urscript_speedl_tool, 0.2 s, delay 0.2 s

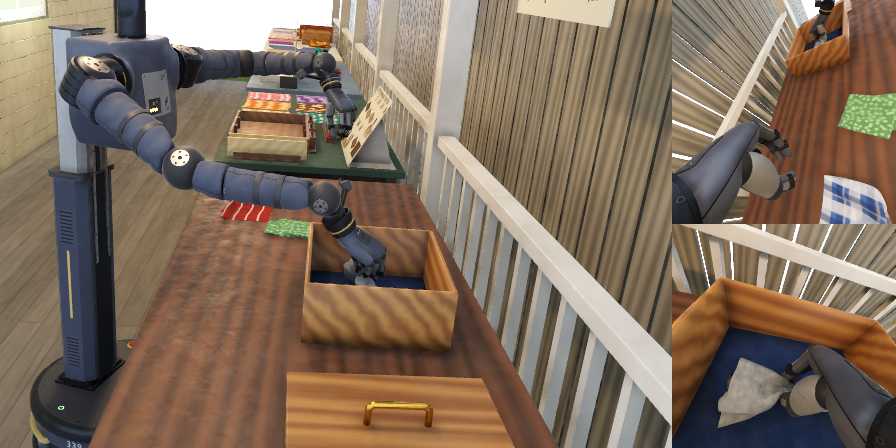R 118 624 1441, 3 95 31, 95 6 -29, 0, tips 14 37 125, 25 49 125, 7 50 126, -10 43 56, -22 42 51. L 36 446 2098, -1 100 0, -63 -1 78, 21, tips 16 -29 124, 23 -65 125, 7 -65 125, -10 -40 66, -21 -39 60. Base. Camera 686, 3 33 94, 100 -8 0

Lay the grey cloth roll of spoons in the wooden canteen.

speedl(in_tool([-0.008, -0.007, 0.021, 0.06, 0.06, 0.02]), a=5) # right
rq_move(255) # right
set_thumb([0.000, 0.000, 0.000]) # right
set_index([0.000, 0.000, 0.000]) # right
set_middle([0.000, 0.000, 0.000]) # right
set_ring([0.000, 0.000, 0.000]) # right
set_little([0.000, 0.000, 0.000]) # right
speedl(in_tool([0.000, 0.000, 0.000, 0.00, 0.00, 0.00]), a=5) # left
rq_move(199) # left
set_thumb([0.000, 0.000, 0.000]) # left
set_index([0.000, 0.000, 0.000]) # left
set_middle([0.000, 0.000, 0.000]) # left
set_ring([0.000, 0.000, 0.000]) # left
set_little([0.000, 0.000, 0.000]) # left
set_base([0.000, 0.000, 0.00])
